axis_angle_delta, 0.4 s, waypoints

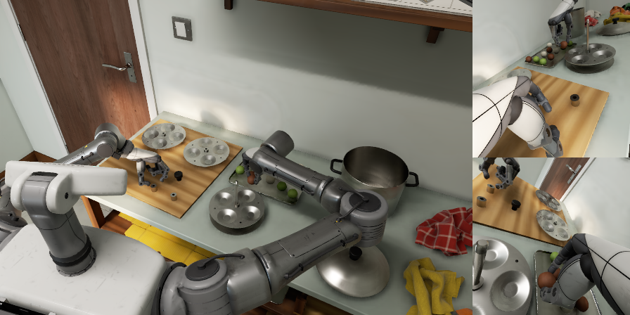R 671 -184 900, 1 0 -100, 68 74 1, 15, tips 15 28 134, 16 71 135, 7 47 74, -11 44 66. L 584 149 870, -25 -23 -94, -66 75 -1, 19, tips 16 -25 122, 18 -76 124, 7 -47 80, -11 -43 71. Base. Camera -237 -385 1768, 74 21 -64, 27 -96 -1

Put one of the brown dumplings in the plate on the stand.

right position: -5.5 0.7 -1.8; rotation: 0.21 0.49 0.85 1.4; gripper: 0.0; thumb: 0.0 0.3 -0.1; index: 0.0 -0.3 -0.1; middle: 0.0 0.0 0.0; ring: 0.0 0.0 0.0
left position: 0.1 1.2 0.0; rotation: 0.64 0.31 -0.70 0.7; gripper: 2.0; thumb: 0.0 0.0 0.0; index: 0.0 0.0 0.0; middle: 0.0 -0.1 -0.1; ring: 0.0 0.0 0.0
base: 0.0 0.0 0.0
